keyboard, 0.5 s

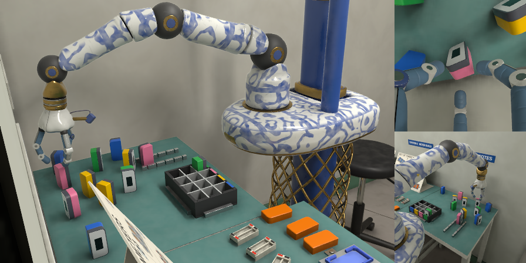R -409 462 962, -10 99 -3, -25 -6 -97, 48, tips 0 -32 146, 28 16 146, -27 16 147. Base. Camera 553, -2 38 92, 100 4 0

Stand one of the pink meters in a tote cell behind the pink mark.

> a1 f23 w1 e3 x20 thumb 0 11 0 index -10 -6 0 middle 10 -6 0
